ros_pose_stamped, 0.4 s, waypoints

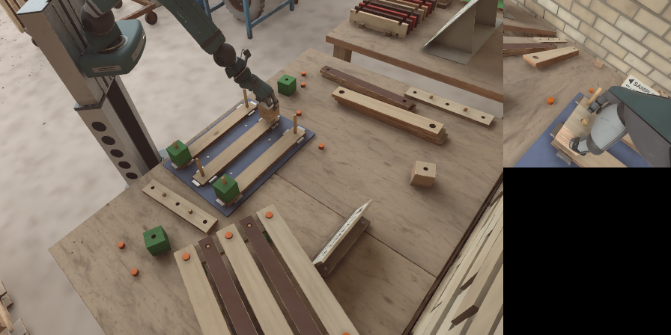R 665 -257 948, 14 15 -98, 76 -64 1, 33, tips 16 14 124, 15 79 125, 6 45 63. Base. Camera 711 -1186 1738, -10 63 -77, 99 1 -12
pose: {position: {x: 0.6647, y: -0.2566, z: 0.9480}, orientation: {x: -0.902, y: -0.420, z: -0.096, w: 0.037}}
gripper: {position: 0.0329}
thumb: {thumb_x: 0.0155, thumb_y: 0.0138, thumb_z: 0.1244}
index: {index_x: 0.0151, index_y: 0.0787, index_z: 0.1253}
middle: {middle_x: 0.0064, middle_y: 0.0446, middle_z: 0.0632}
base: {forward: 0.0000, left: 0.0000, turn_left: 0.000}

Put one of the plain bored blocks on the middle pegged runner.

pose: {position: {x: 0.6639, y: -0.2567, z: 0.9273}, orientation: {x: -0.901, y: -0.420, z: -0.097, w: 0.036}}
gripper: {position: 0.0190}
thumb: {thumb_x: 0.0156, thumb_y: 0.0163, thumb_z: 0.1244}
index: {index_x: 0.0150, index_y: 0.0763, index_z: 0.1254}
middle: {middle_x: 0.0064, middle_y: 0.0447, middle_z: 0.0631}
